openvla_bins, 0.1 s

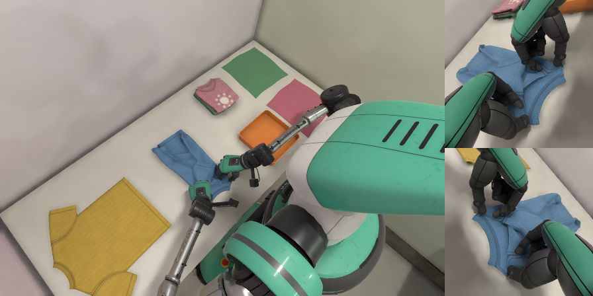R 13 123 1040, -11 55 82, -98 -19 -1, 11, tips 15 29 124, 16 65 125, 6 44 74, -10 40 66, -21 39 60. L -59 186 998, 3 44 90, 18 88 -44, 4, tips 15 -33 124, 16 -60 125, 7 -44 68, -10 -40 61, -21 -40 55. Base. Camera 992, 10 -46 -88

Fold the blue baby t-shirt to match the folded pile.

128 129 129 128 128 128 28 128 128 128 128 128 128 128 128 128 128 128 128 128 128 128 128 128 129 128 128 128 15 128 129 129 128 128 128 128 128 128 128 128 129 128 128 129 128 128 128
